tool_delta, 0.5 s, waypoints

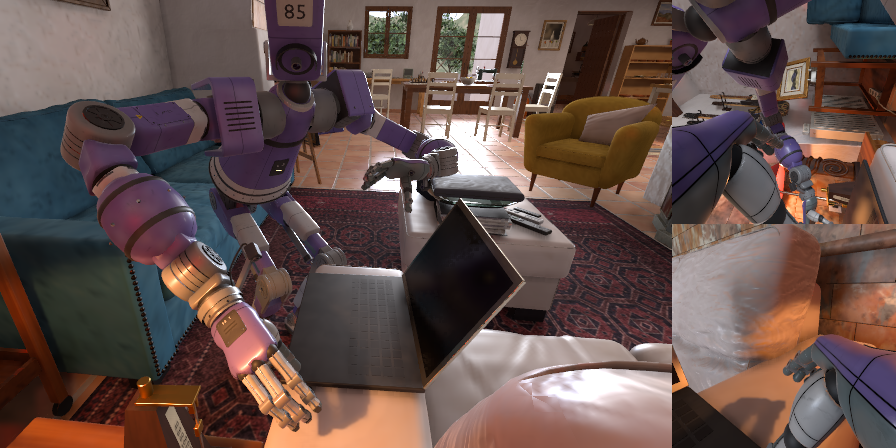R -42 397 350, 64 77 -5, 27 -28 -92, 90, tips 12 -4 124, 21 101 126, 4 101 125, -12 102 121. L 128 289 798, -36 45 -82, 88 45 -15, 96, tips 15 12 123, 21 -106 124, 4 -106 125, -12 -106 121. Camera 624, 1 41 91, 100 -1 0

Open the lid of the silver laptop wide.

R502501498500500500503t503497500i500500500m500499500r500499500 L500498497500500500500t500500500i500500500m500500500r500500500
